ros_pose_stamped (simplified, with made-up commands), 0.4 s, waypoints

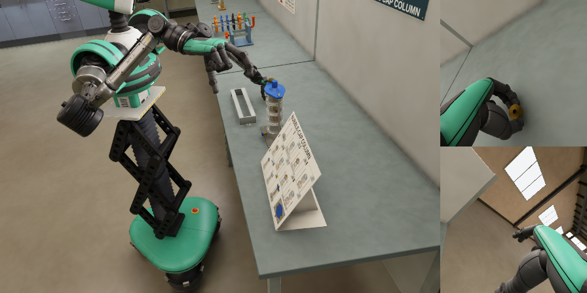R 552 -405 1399, 47 -25 -85, 86 -8 50, 96, tips 15 -10 123, 24 103 125, 6 103 125, -10 40 66, -22 39 59. L 461 602 816, 0 0 -100, -61 -79 0, 23, tips 16 -28 124, 24 -66 125, 6 -66 125, -10 -40 65, -21 -39 58. Base. Camera 765 -1127 1740, -28 76 -58, 96 27 -11
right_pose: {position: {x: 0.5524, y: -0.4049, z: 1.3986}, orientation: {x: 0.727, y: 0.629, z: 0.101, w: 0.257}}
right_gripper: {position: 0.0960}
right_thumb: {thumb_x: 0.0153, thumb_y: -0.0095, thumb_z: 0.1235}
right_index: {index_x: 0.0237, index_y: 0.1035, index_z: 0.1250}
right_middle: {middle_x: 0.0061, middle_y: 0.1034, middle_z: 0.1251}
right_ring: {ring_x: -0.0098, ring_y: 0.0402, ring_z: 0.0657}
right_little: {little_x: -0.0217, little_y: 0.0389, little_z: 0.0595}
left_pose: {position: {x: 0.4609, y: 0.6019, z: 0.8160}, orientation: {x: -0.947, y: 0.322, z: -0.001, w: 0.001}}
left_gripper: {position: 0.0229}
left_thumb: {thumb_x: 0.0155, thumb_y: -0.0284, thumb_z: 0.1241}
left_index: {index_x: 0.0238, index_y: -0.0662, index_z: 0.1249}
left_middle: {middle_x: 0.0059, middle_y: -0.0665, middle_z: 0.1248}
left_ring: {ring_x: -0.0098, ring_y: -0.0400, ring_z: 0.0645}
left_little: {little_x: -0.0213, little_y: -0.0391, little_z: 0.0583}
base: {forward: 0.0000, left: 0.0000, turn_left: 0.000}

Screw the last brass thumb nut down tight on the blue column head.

right_pose: {position: {x: 0.5527, y: -0.4048, z: 1.3985}, orientation: {x: 0.727, y: 0.629, z: 0.100, w: 0.257}}
right_gripper: {position: 0.0953}
right_thumb: {thumb_x: 0.0154, thumb_y: -0.0095, thumb_z: 0.1238}
right_index: {index_x: 0.0237, index_y: 0.1034, index_z: 0.1250}
right_middle: {middle_x: 0.0060, middle_y: 0.1033, middle_z: 0.1251}
right_ring: {ring_x: -0.0099, ring_y: 0.0402, ring_z: 0.0658}
right_little: {little_x: -0.0214, little_y: 0.0389, little_z: 0.0595}
left_pose: {position: {x: 0.4669, y: 0.5920, z: 0.8381}, orientation: {x: -0.945, y: 0.327, z: 0.002, w: -0.001}}
left_gripper: {position: 0.0079}
left_thumb: {thumb_x: 0.0160, thumb_y: -0.0332, thumb_z: 0.1233}
left_index: {index_x: 0.0228, index_y: -0.0632, index_z: 0.1249}
left_middle: {middle_x: 0.0059, middle_y: -0.0644, middle_z: 0.1243}
left_ring: {ring_x: -0.0098, ring_y: -0.0400, ring_z: 0.0615}
left_little: {little_x: -0.0203, little_y: -0.0391, little_z: 0.0553}
base: {forward: 0.0001, left: -0.0001, turn_left: -0.001}
